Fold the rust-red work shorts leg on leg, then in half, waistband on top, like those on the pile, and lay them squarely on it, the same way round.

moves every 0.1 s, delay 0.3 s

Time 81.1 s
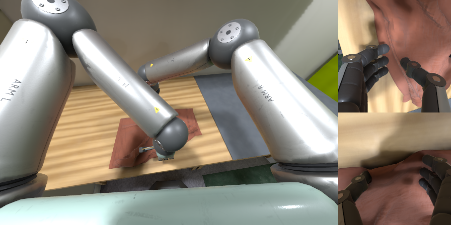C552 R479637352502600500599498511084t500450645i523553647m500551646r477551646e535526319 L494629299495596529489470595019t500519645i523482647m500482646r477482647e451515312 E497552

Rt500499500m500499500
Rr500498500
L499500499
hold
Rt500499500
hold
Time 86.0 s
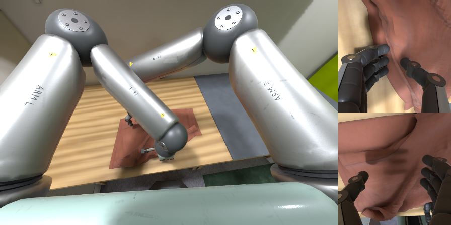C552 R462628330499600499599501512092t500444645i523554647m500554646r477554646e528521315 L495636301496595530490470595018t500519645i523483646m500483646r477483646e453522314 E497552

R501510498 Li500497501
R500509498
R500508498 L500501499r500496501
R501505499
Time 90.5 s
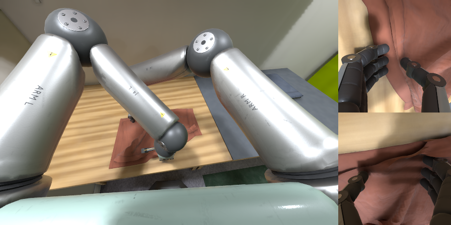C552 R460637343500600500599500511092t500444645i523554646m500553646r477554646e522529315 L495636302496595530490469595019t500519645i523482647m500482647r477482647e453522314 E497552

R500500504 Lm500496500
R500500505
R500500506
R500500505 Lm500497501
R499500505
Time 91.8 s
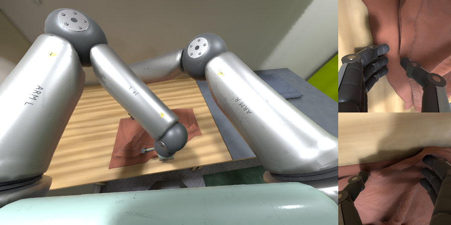C552 R459637349500600499599500511093t500444645i523554646m500554647r477554647e519531314 L495636301496595530490469595020t500519645i523482647m500481646r477482647e453521314 E497552

R501501499 Lm500499502
R501502499 L500502499
R500503500 Li500498501
R500503500
Rm500499501 Lm500497501
R501503499i500500501 Lr500498501
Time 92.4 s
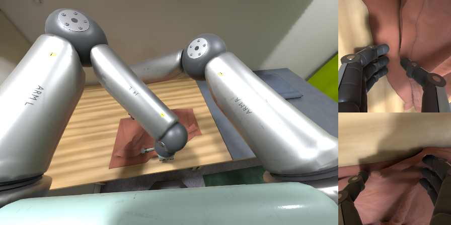C552 R459637349500600499599500511093t500444645i523554646m500554646r477554647e519532314 L495636301496595530490469595018t500519645i523482646m500483647r477482646e454522315 E497552

Lm500496501
L500501500
R500504500 Lm500496501
Ri500501500 Lm500496501
Lt500501500i500497501m500495501
L500499500t500504501i500493501m500491501r500494501
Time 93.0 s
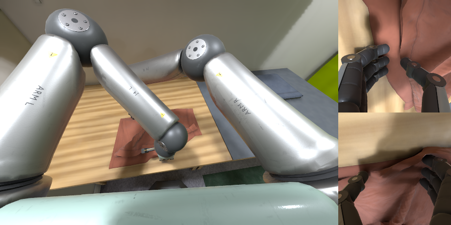C552 R459637349501600500599499511093t500444645i523554647m500554647r477554647e518532314 L495636302496595530490469595018t500519645i523482646m500483647r477482646e453522315 E497552

L500494500t500508501i500489501m500487501r500489501
L500490499499500499500t500511500i500484500m500483500r500485500
L501487499t500512500m500486499
L501486500498499500500t500512499i500491499r500491499
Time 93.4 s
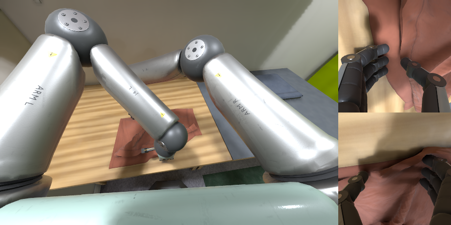C552 R459637349501600500599499511093t500444645i523554647m500554647r477554647e518532314 L495636302496595530490469595024t500521645i523479647m500479647r477479647e453521314 E497552

R501503499 L500486500t500511500i500494500r500494500
Rt500501499 L500486500498500500500r500496500
L500486500t500504500i500498500
Ri500501500 L498485500496500499500
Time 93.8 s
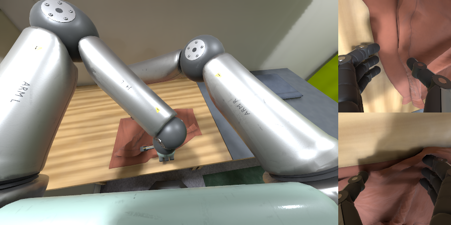C552 R459637349501600500599499511093t500444645i523554647m500554647r477554647e518532314 L495630302497596528489472595052t500534645i523465647m500463647r477465647e449517314 E497552

L493486499494500499500
L485486499492500499500
Rt500500501 L476486498492500499500
R500504500 L469486497491500499500e447494490
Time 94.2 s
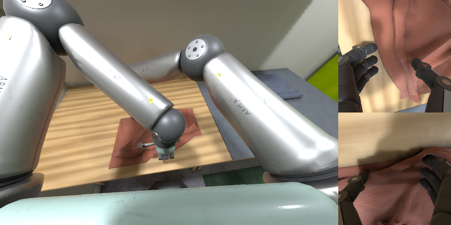C552 R459637349501600500599499511092t500445644i523554647m500554647r477554647e518532314 L494624302498597524489476596059t500539645i523462647m500462646r477463647e441513313 E497552

L464487496491500499500
Rr500500499 L463490495491500499500
Ri500501500 L464493494491500499500
Rt500499500 L467495494492500499500
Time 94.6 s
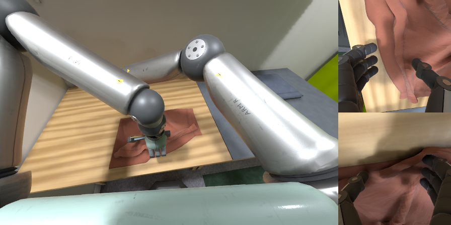C552 R459637349501600500599499511092t500444645i523554647m500554647r477554647e518532314 L483618301499599512489488599059t500539645i523462647m500462646r477463647e419511309 E497552

Rr500500501 L471498493493500500500
L474500493493500500500e470505484
Rr500499501 L475500493493500500500
L476499493493500500500
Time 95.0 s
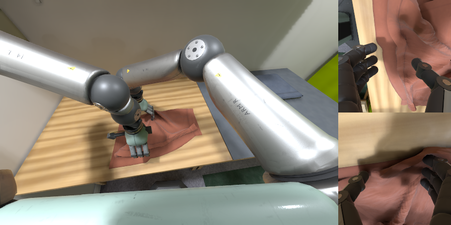C552 R459637349501600500599499511092t500445645i523555646m500555647r477555646e518532314 L469616299501600501489499599059t500539645i523462647m500462646r477463647e402513303 E497552

L477499493494499500500
L479499494495499499500
Rm500498501r500499501 L480500494495500499500
L482500494495500500500
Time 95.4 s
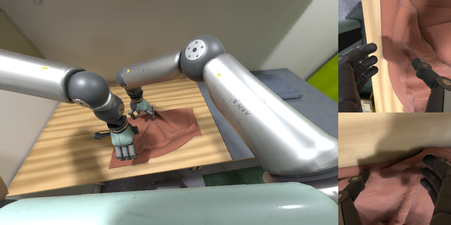C552 R459637350501600500599499511093t500444645i523555646m500555646r477555646e518532314 L456616296501599489489511599059t500539645i523462647m500462646r477463647e386516294 E497552

Rr500498501 L483500495495500500500
L489499496
L496499498
Rt500499499i500500501m500497500
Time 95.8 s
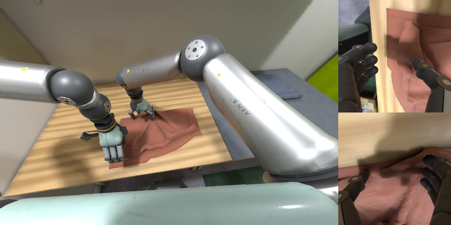C552 R460637350501600500599499511093t500444645i523555646m500555647r477555647e519532314 L447616293503598482488518598059t500539645i523462647m500462646r477463647e378520287 E497552

Rr500498500
hold
hold
hold
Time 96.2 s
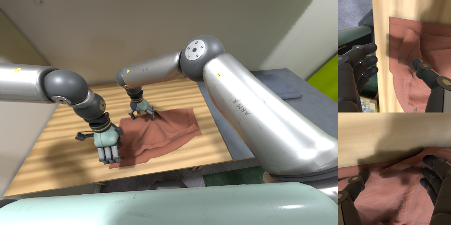C552 R460637350501600500599499511093t500444645i523555647m500555647r477554647e519532314 L445616293503598480489520597059t500539645i523462647m500462646r477463647e377520286 E497552

R501503499
Rr500499500
Rt500500501i500501499
hold
hold
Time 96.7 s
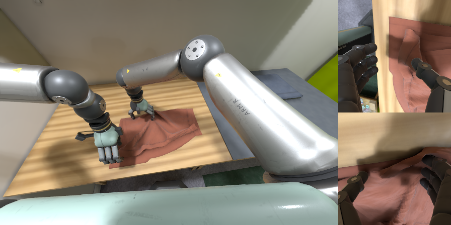C552 R460637349501600500599499511093t500443644i523554647m500554647r477554647e519532314 L445616293503598480489520597059t500539645i523462647m500462646r477463647e377520286 E497552

R501498499t500503500i500498500m500497500r500497500e505503503
R501492499t500506500i500494500m500494500r500494500e508502504 L501500500
R502487499t500509500i500491500m500491500r500491500e508498503
R502483499t500511500i500489500m500490500r500489500 Le502496500
R502483498500500501500t500509500i500489500m500489500r500489500
